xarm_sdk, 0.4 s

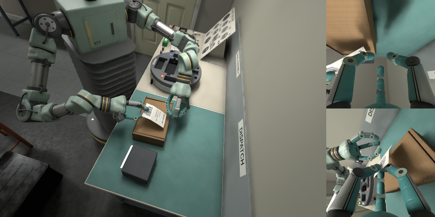R 547 -57 153, 49 82 -31, -26 -20 -94, 0, tips 0 -8 147, 6 3 146, -5 4 147. L 640 46 138, 40 -47 -79, 44 85 -28, 34, tips 0 25 147, 22 -13 147, -22 -12 147. Base. Camera 863 -299 710, -40 45 -80, 63 76 11
right.set_servo_cartesian([547.4, -57.0, 152.9, -108.2, 6.6, -33.1])
right.set_gripper_position(0)
right.move_thumb(0.0, -8.2, 146.7)
right.move_index(5.7, 3.2, 146.0)
right.move_middle(-5.5, 3.7, 146.8)
left.set_servo_cartesian([639.6, 45.6, 138.2, -160.1, 33.4, 163.7])
left.set_gripper_position(204)
left.move_thumb(0.0, 25.0, 146.9)
left.move_index(21.9, -12.5, 146.7)
left.move_middle(-21.7, -12.2, 146.6)
base.move(0.0, 0.0, 0.0)

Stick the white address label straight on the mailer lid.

right.set_servo_cartesian([535.0, -29.5, 149.2, -108.2, 6.6, -32.8])
right.move_thumb(0.0, 2.5, 141.2)
right.move_index(-6.0, -3.4, 138.1)
right.move_middle(7.9, -4.6, 137.8)
left.set_servo_cartesian([639.6, 45.9, 138.1, -160.1, 33.4, 163.7])
left.set_gripper_position(205)
left.move_thumb(0.0, 25.0, 147.4)
left.move_index(22.2, -12.3, 146.7)
left.move_middle(-21.9, -13.0, 146.9)
base.move(0.0, 0.1, 0.0)
